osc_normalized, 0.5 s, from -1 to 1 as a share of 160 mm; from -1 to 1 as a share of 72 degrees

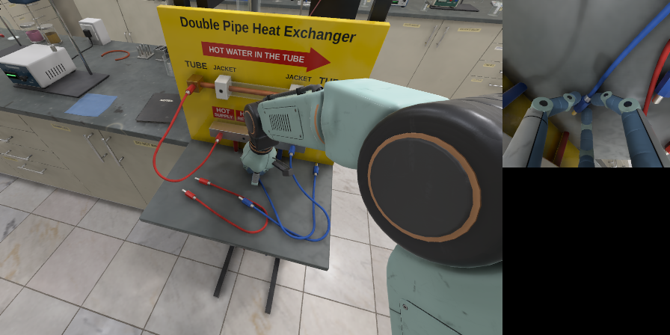R 477 322 935, 19 11 -98, -60 80 -2, 19, tips 0 -18 147, 13 9 144, -17 11 147. Base. Head 14 49. Camera 50 228 1460, 64 16 -75, 25 -97 0

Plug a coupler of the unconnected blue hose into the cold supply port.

[0.001, 0.002, -0.006, 0.000, 0.000, 0.000, 0.90, 0.000, 0.168, -0.090, -0.194, -0.112, -0.127, 0.178, -0.104, -0.127, 0.000, 0.000, 0.000, 0.000, 0.000]
